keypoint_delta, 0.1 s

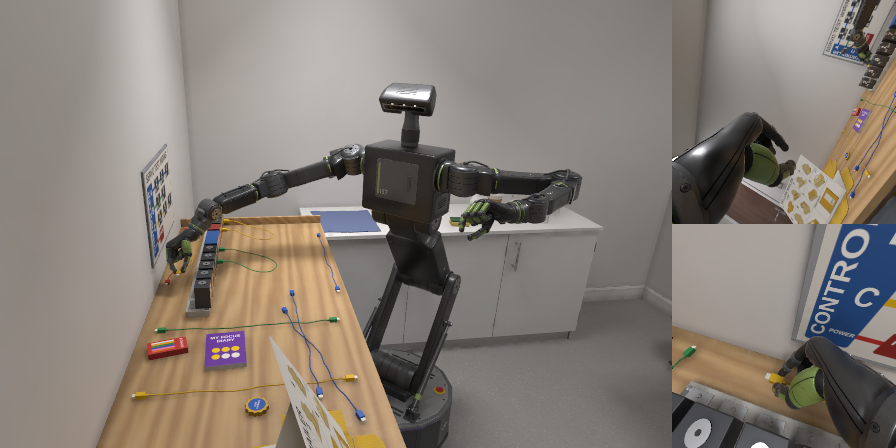R -494 701 1416, 10 87 -48, -99 4 -15, 2, tips 16 34 124, 16 58 125, 6 45 63, -10 41 57, -22 41 51. L 362 453 1182, -63 53 -56, 73 66 -18, 6, tips 15 -32 124, 15 -63 125, 6 -43 74, -10 -40 66, -22 -39 59. Base. Camera 781, 1 35 94, 100 -3 0

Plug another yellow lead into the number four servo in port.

R494454521496498494505497496t501510497i502489496m500500500r499501500l500500500 L500500500500500500500500500t500500500i500500500m500499500r500500499l500500500 B500500500
